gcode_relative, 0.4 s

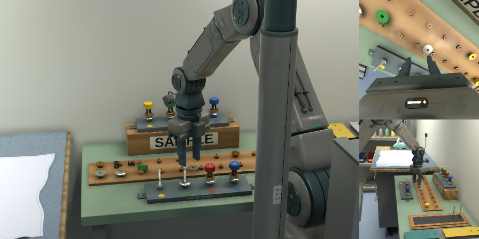R 544 133 59, 0 0 -100, 52 -86 0, 42. Base. Camera -845 465 791, 90 -20 -40, -22 -97 -2

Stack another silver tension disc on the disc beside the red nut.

G91 G1 X23.8 Y-14.8 Z-5.4 A0.2 B-0.3 C12.5 S41.8
